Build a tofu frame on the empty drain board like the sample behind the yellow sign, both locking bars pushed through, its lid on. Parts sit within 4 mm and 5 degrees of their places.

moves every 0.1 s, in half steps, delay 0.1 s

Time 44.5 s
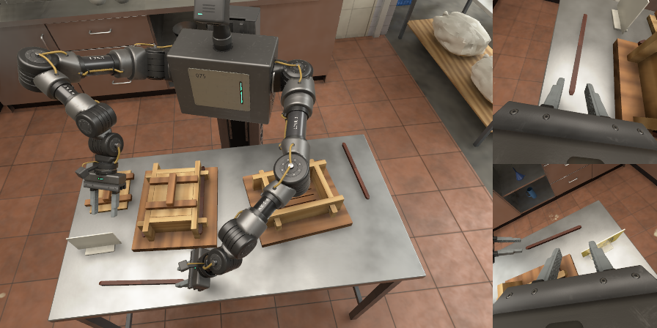C553 R388716361489571430401500516052e348640439 L443752325428569498498500600040e530689377

L492520499
L488532501
L486538501
L486538501
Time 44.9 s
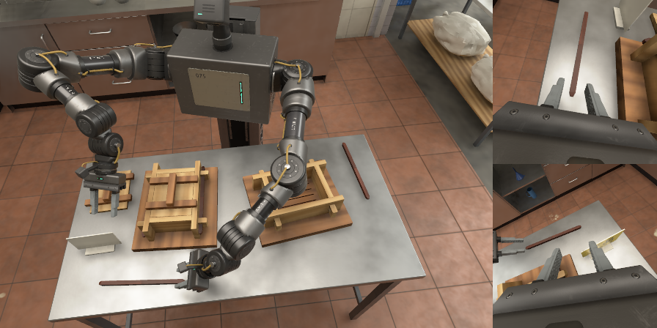C553 R388716361489571430401500516052e348640439 L441757325428569498498500600040e526692378

L488530499
L492520499
hold
hold
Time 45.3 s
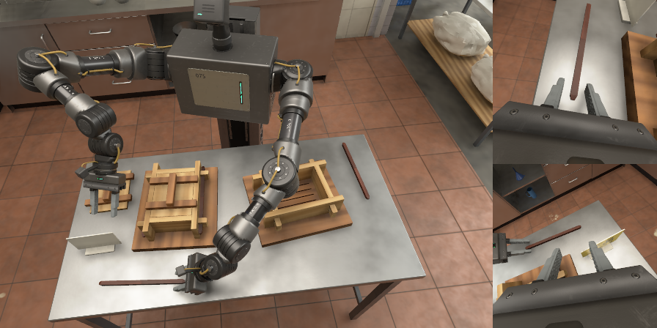C553 R388716361489571430401500516052e348640439 L438762325428569498498500600040e522695379

hold
L500500500502500498460
hold
L500498500500500500500
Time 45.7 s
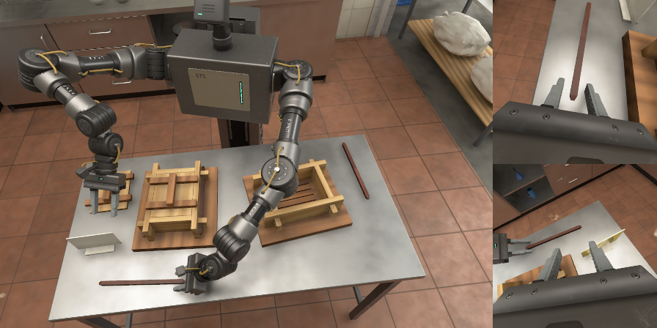C553 R388716361489571430401500516052e348640439 L439762325428570499498500600037e521695379

hold
hold
hold
L500500502
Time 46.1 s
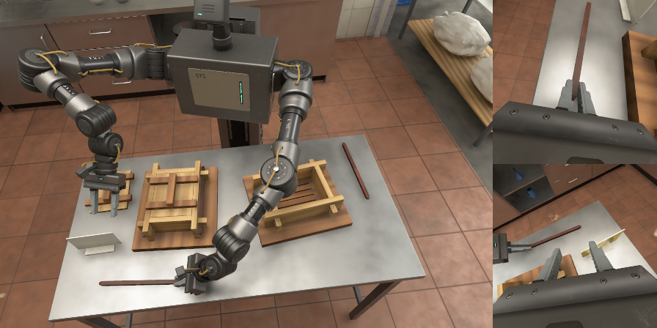C553 R388716361489571430401500516052e348640439 L439762325428570499498500600012e522695379

hold
hold
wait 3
L502502498
hold
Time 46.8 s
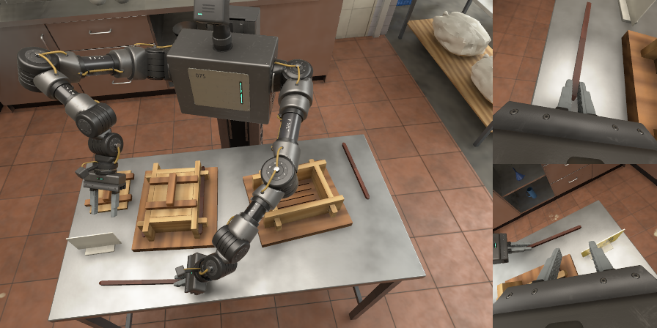C553 R388716361489571430401500516052e348640439 L439762325428570499498500600012e522695379

hold
hold
L500478500
L500452500
L500420500
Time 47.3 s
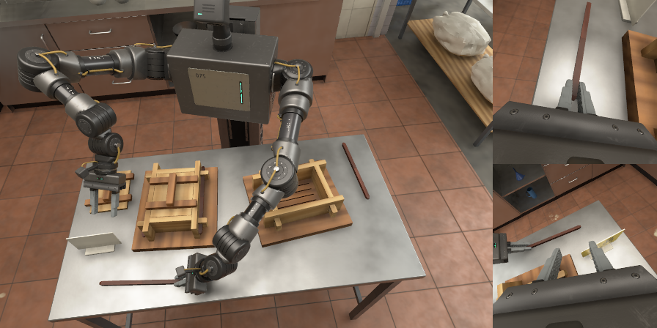C553 R388716361489571430401500516052e348640439 L439760324428570498498500600012e523692378

L500400502
L500386500
L500382502
L500390502
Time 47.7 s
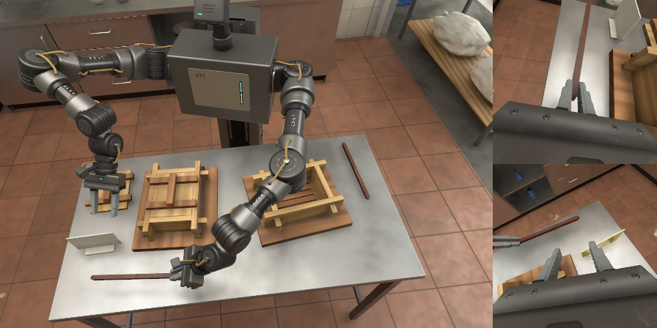C553 R388716361489571430401500516052e348640439 L439737325428570498498500600012e528679376

L500398500
L498420500
L500444500
L500472500
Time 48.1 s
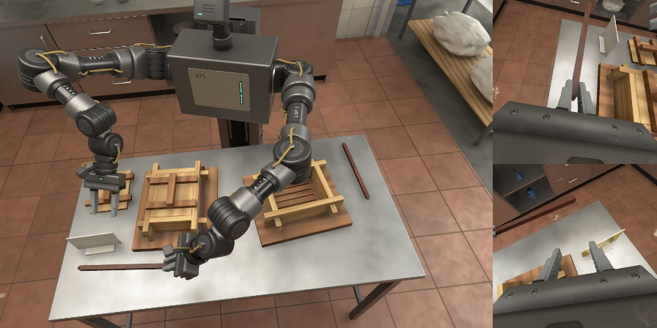C553 R388716361489571430401500516052e348640439 L439720325428570499498500600012e528669377

L500490500
hold
hold
hold
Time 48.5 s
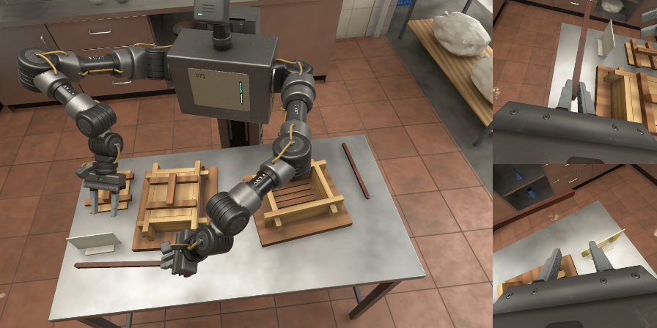C553 R388716361489571430401500516052e348640439 L439719325428570499498500600012e528668377

B500500497
B500500488
B500500474
R496500502 L496500502 B500500460
R494500503 L494500503 B500500448
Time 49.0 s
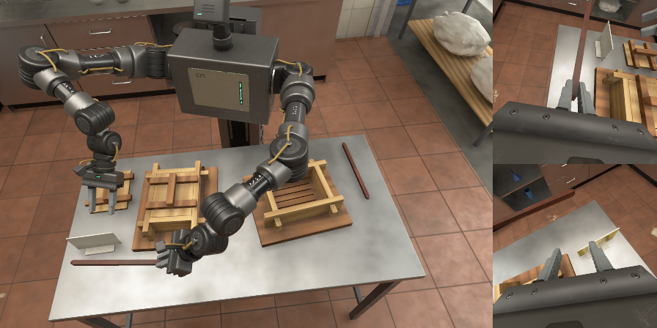C553 R382716366485571431402500521052e345640448 L431719327428569502503500600012e520668374

L494500503 B500500438
B500500430
R500498502 L500498502 B500500425
L500498502 B499500421
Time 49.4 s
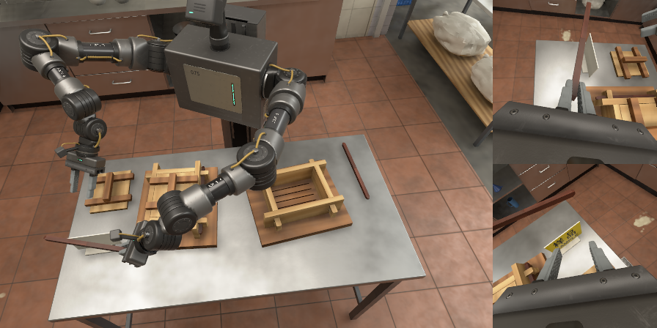C553 R358716386473571435408500538052e337640475 L399719339430570515521500598012e495668369

B499500420
B499500421
B499500427
R502500500 B499500436
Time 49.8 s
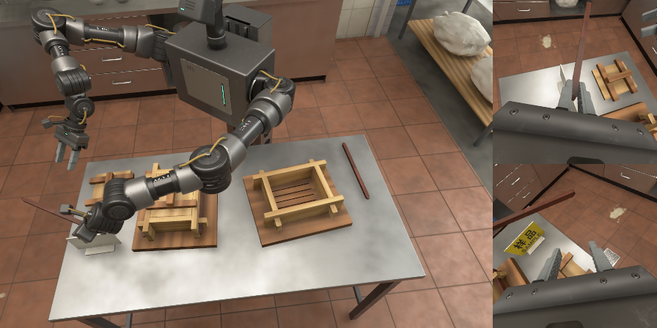C553 R333716420458571443420500560052e334640508 L361719364436570532545500590012e465668369

B499500445
L504498496 B499500456
R502500498 B499500469
R502500496 B500500482
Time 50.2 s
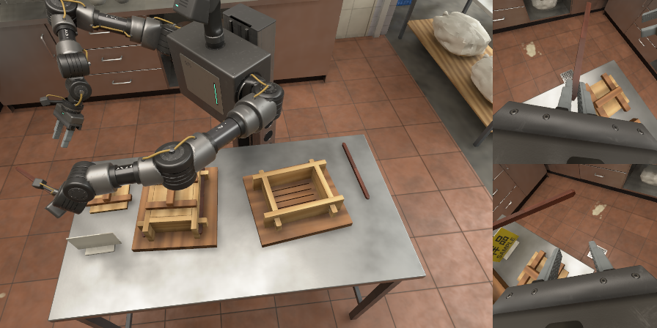C553 R325716439451571449428500569052e337640527 L346719380440570540555500583012e448668372

L502500496 B497500494
R503498494 L503500494 B489500501
R504498496 B478500500
B467500496
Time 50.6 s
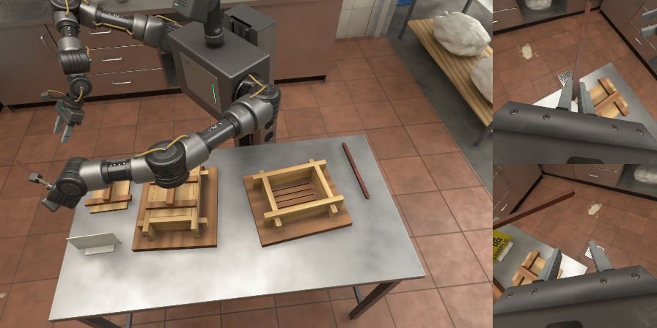C553 R327717442451571450428500570052e340640529 L347720382441570541556499583012e451668375

B456500493
B447500493
B441501494
B435501494
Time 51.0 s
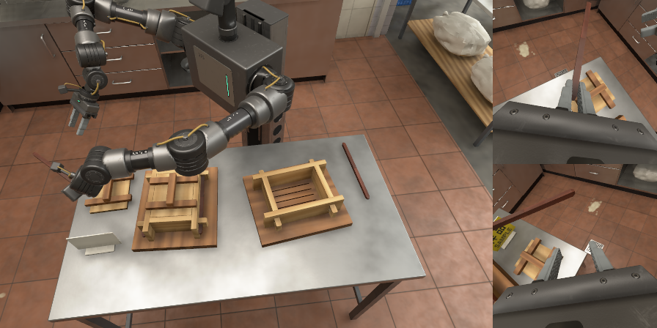C553 R340716455451571450429500570052e355640544 L360719396441570540556500583012e466668389

B432501495
B430501496
L502498502 B430501497
B432501498
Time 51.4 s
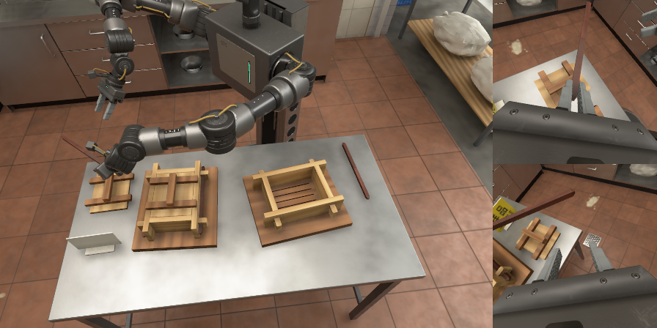C553 R363716478450571450429500571052e376640564 L383719419441570541557500582012e486668409

B438501498
B444501499
B453501500
B462501501
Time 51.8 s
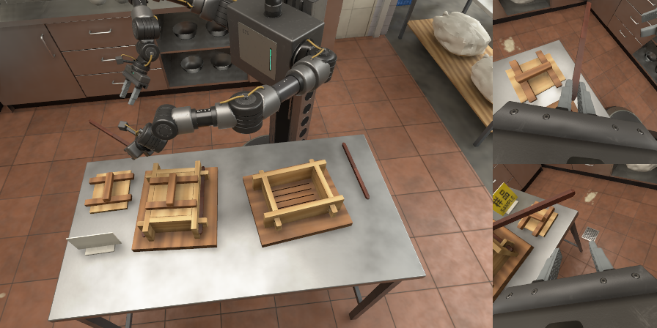C553 R380716495450571450430500571052e394640580 L400719435441570541557500582012e503668424

B472501501
B484501501
B495501504
B500501513
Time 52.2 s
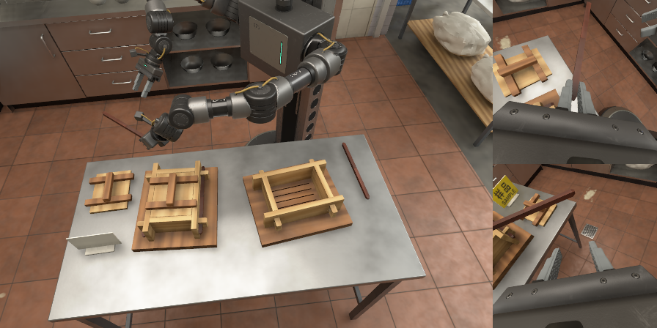C553 R386716500450571450430500571052e400640586 L406718441441570541557500582012e509668430

B501501526
R502500496 L502500496 B500501540
L508496497 B500501552
R506496497 B500501562
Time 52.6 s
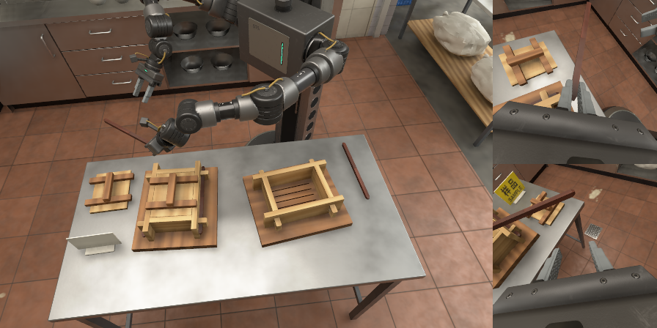C553 R392716484455571445423500563052e397640571 L418719427437570535549500587012e522668427

B500501570
L500502498 B500501576
R500500498 B500501578
B500501579
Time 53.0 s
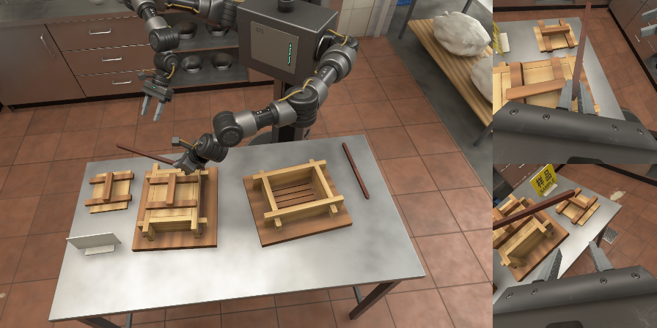C553 R408716457466571438413500548052e398640540 L444719406432570523532500595012e550668425

B500501577
B500501573
R500500502 B500501565
L498498502 B500501556
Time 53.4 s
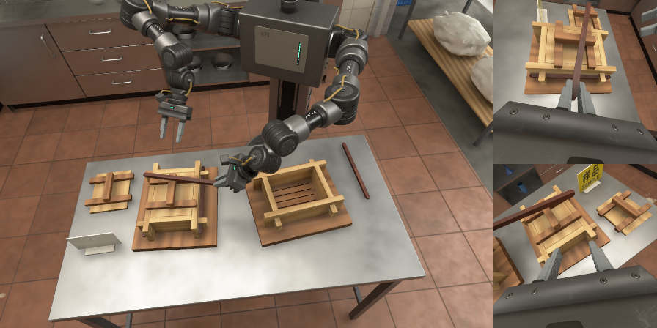C553 R433716430480571432404500529052e405640510 L480719388429570508511500599012e578668429

B500501545
R498498504 L498498502 B499501531
L496500502 B499501517
R496500504 L494498503
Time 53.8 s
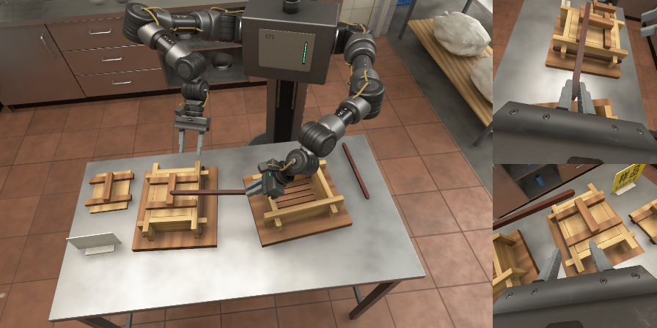C553 R449716419488571431401500517052e410640497 L500719382428569499499500600012e590668434

R494500503 L494498503
hold
R500500500
hold
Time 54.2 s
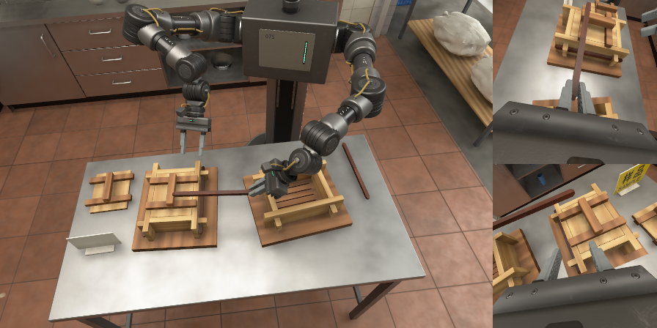C553 R449716419488571430401500517052e410640497 L500719382428570499499500600012e590668434

hold
hold
hold
L524500503 B500500500
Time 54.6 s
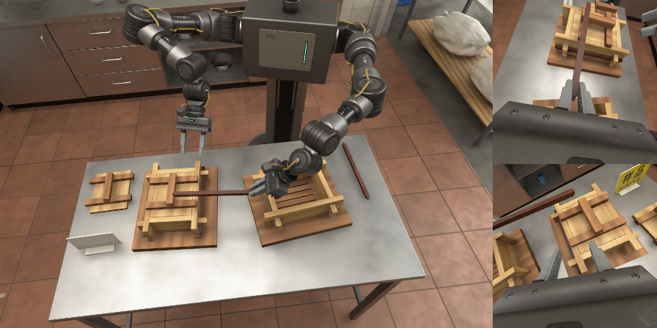C553 R449716419488571430401500517052e410640497 L500719382428570499499500600012e590668434

L552502506500498500500
L586504507500496500500
L604506509500496502500
L614506510502494502500
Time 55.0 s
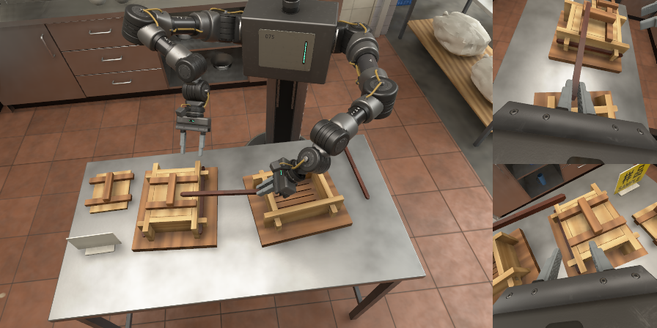C553 R449716419488571430401500517052e410640497 L514720383428570497496501600012e607669433

L617508512502494500500
L617506512500496500500
L619506513500496500500
L620506511500496500500
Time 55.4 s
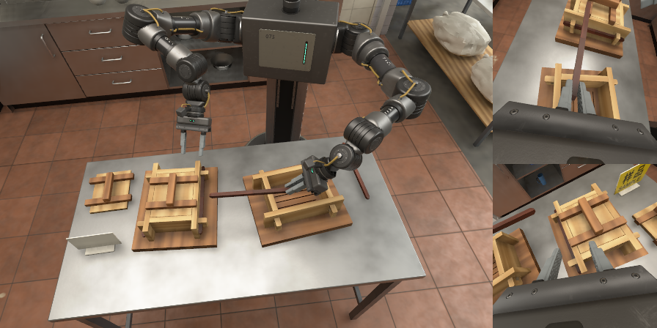C553 R449716419488571430401500517052e410640497 L535721385428569494493501600012e631671437

L620508511502496500500
L620508511502494500500
L615508512500494500500
L618506511500494500500
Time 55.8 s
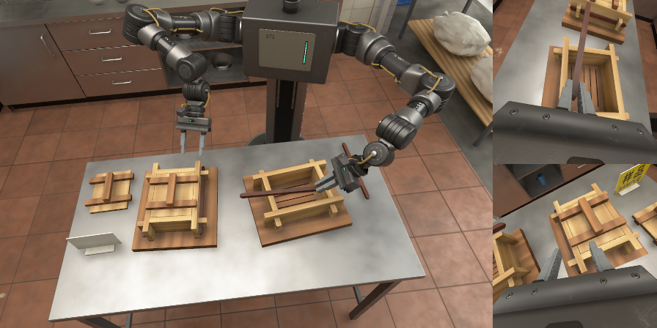C553 R449716419488571430401500517052e410640497 L559723387428569492489500599012e650673445

L620506511500496500500
L620506511500496500500
L618508511500496500500
L618506511500494500500
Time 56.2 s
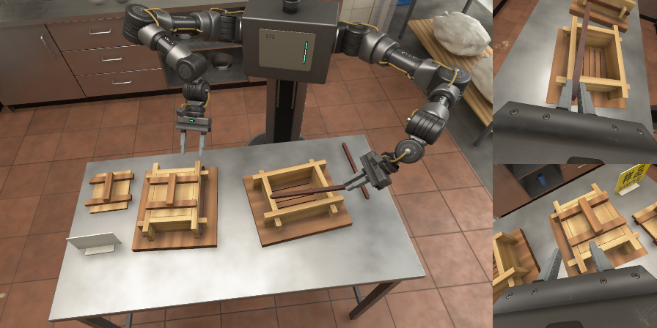C553 R449716419488571430401500517052e410640497 L586724390429569489485501599012e664673455

L617506512502494500500
L619506513500494500500
L618510511500494500500
L618516511500494500500
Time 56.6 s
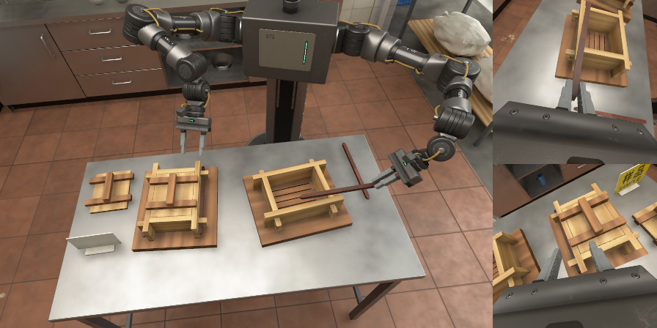C553 R449716419488571430401500517052e410640497 L608725392429569486481500598012e674674465

L614524510
L608542509500496498500
L598558508500494498500
L577574512
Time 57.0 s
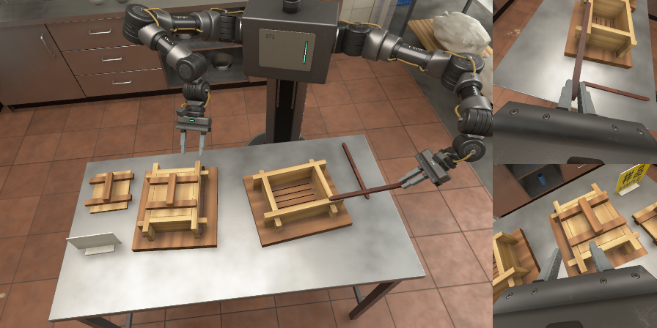C553 R449716419488571430401500517052e410640497 L630732394430569484478500598012e678675470

L555576514500496500500
L520566516
L493544513
L485520508
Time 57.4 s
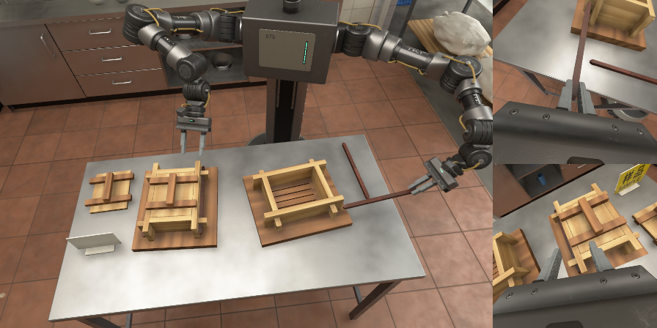C553 R449716419488571430401500517052e410640497 L639746396430570483476500597012e680680472

L493506505
hold
hold
hold
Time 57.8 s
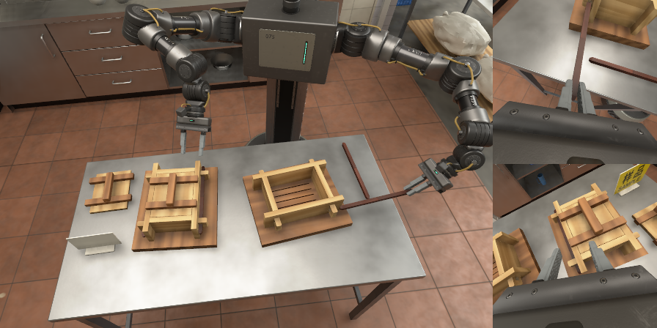C553 R449716419488571430401500517052e410640497 L638748397430570483476500597012e680681473

L490500501
L482502500
L478502500
L478500498
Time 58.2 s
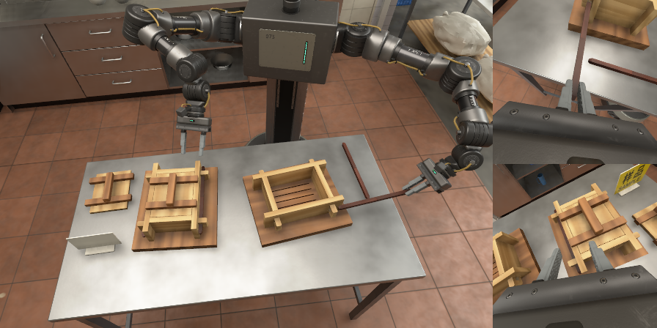C553 R449716419488571430401500517052e410640497 L635748397430570483476500597012e680681473

L478500498
L478500496
L474500495
L467498492
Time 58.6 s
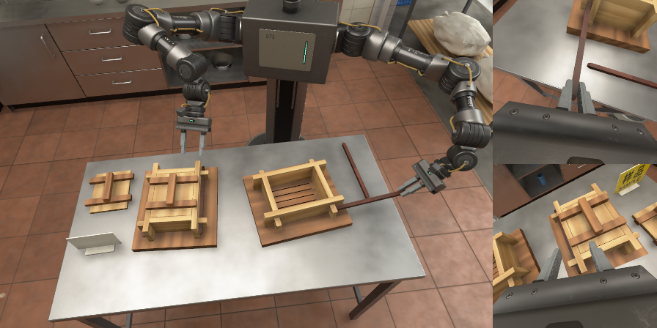C553 R449716419488571430401500517052e410640497 L630748397430570483476500597012e679682472

L449498487e488496485
L431498483
L420498479
L418502481
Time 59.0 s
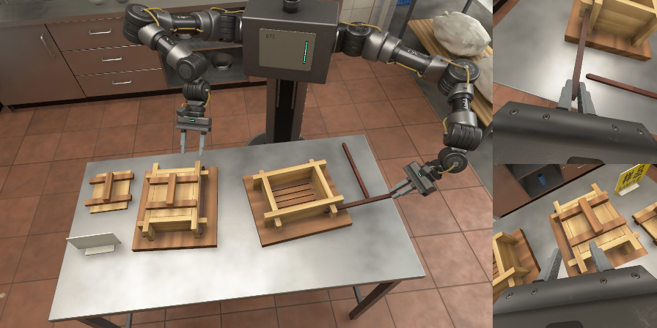C553 R449716419488571430401500517052e410640497 L620748394430570483476500597012e676682468

L416500479
L418500479
L416500479
L416500481
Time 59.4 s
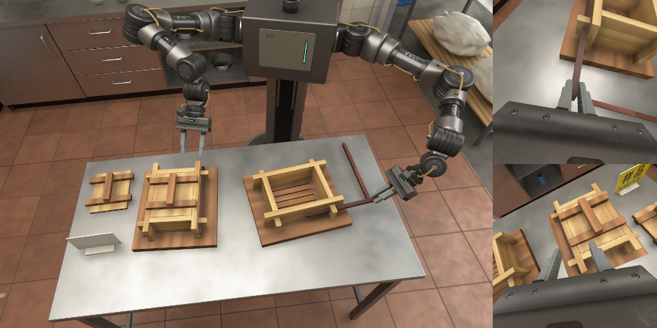C553 R449716419488571430401500517052e410640497 L601748389430570483476500597012e670684460

L422500482
L429498482
L447498486
L465500492
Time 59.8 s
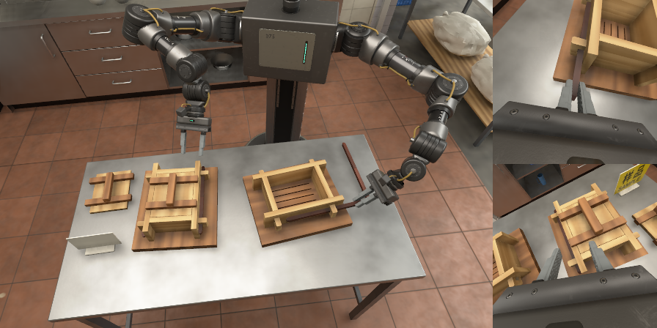C553 R449716419488571430401500517052e410640497 L586748386430570483476500597012e662685454

L475500493
L480498496
L488498497
hold
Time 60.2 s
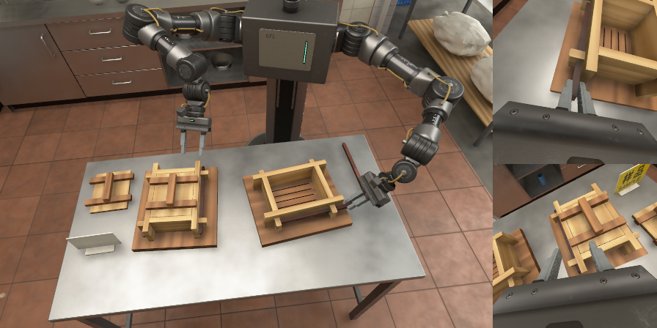C553 R449716419488571430401500517052e410640497 L583748385430570483476500597012e660685452

L500500500
hold
hold
L500500500500500500513
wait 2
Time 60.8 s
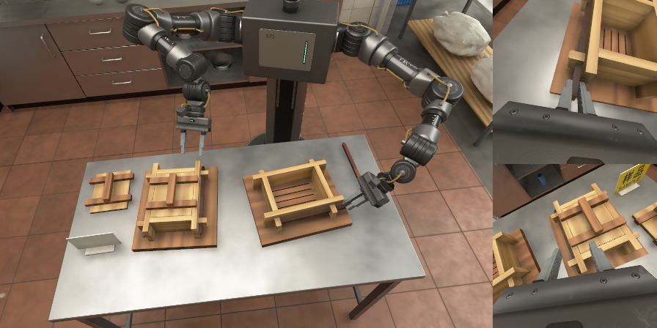C553 R449716419488571430401500517052e410640497 L582748384430570483476500597013e660685452

hold
L506500503
L519500506
L533498510
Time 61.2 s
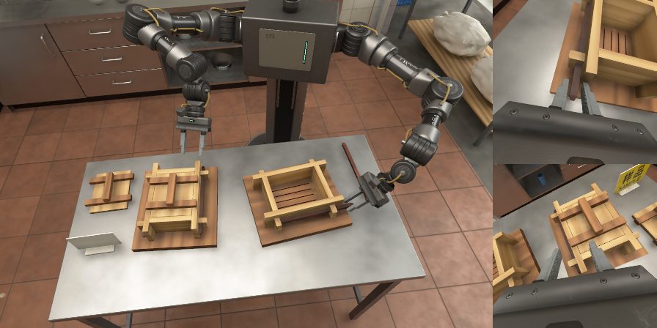C553 R449716419488571430401500517052e410640497 L583748385430570483476500597025e661685453

L543498511
L543500511
L535500508
L522502504500500500476
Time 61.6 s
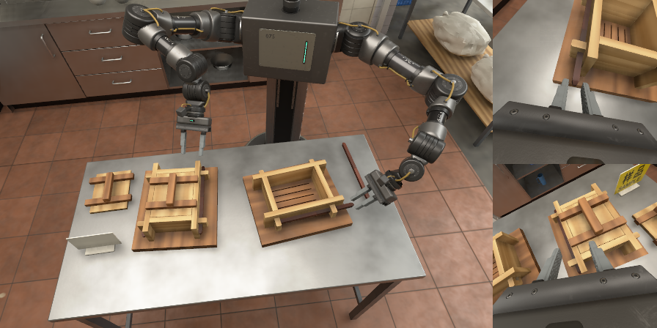C553 R449716419488571430401500517052e410640497 L592748387430570482476500597025e665685456

L510508499
L504512496
L502512496
L494508495
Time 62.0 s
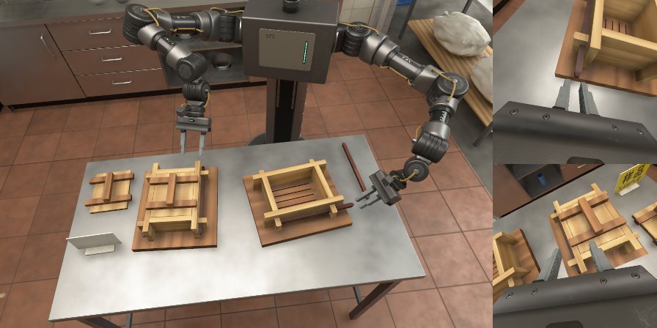C553 R449716419488571430401500517052e410640497 L593750386430570482476500597000e665685457

L484504496
L474500495
L471500493
L469500493
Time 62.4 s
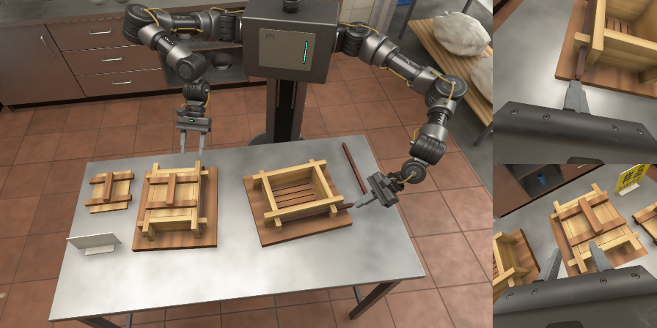C553 R449716419488571430401500517052e410640497 L590750386430570483476500597000e663686454

L469498493
L469498493
L473498493
L479500494
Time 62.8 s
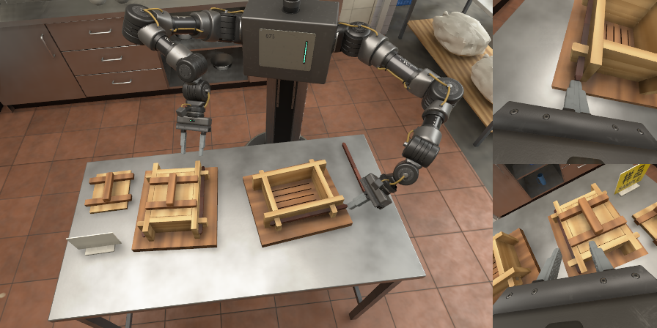C553 R449716419488571430401500517052e410640497 L584750384430570482476500597000e659687452

L488500497
hold
hold
hold
hold
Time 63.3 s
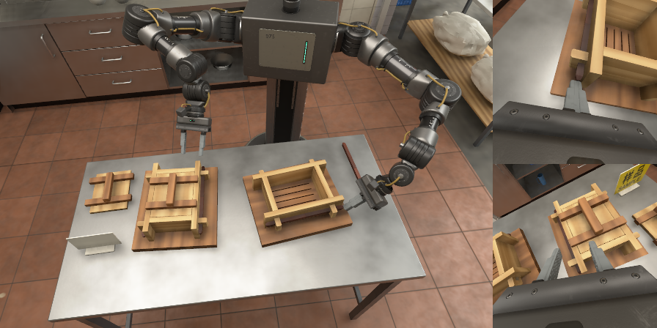C553 R449716419488571430401500517052e410640497 L582750383430570482476500597000e658687451

L514488503
L527478507
L531468507
L521472506
L510480503
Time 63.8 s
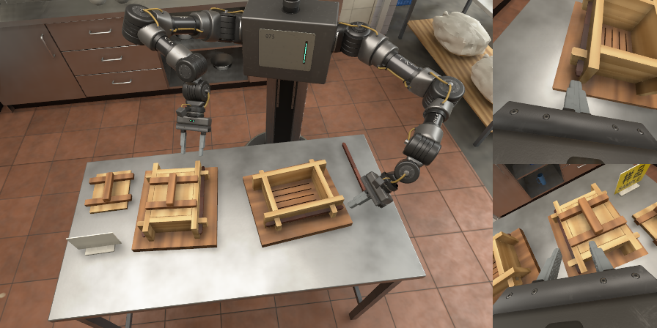C553 R449716419488571430401500517052e410640497 L586746385430570482476500597000e662684454

hold
hold
hold
hold
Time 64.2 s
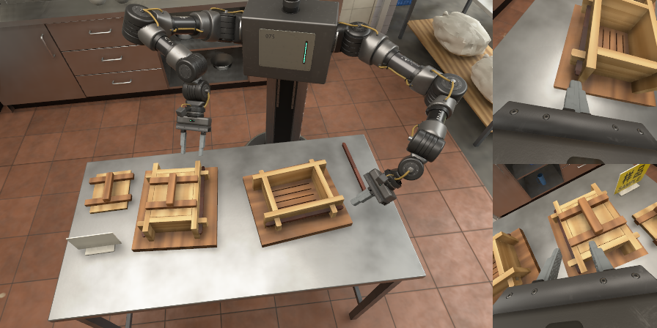C553 R449716419488571430401500517052e410640497 L587744385430570482476500597000e662684454

B499500504
B498500514
B496500529
R504498500 L506500501 B494500544
R506498499 B491500557
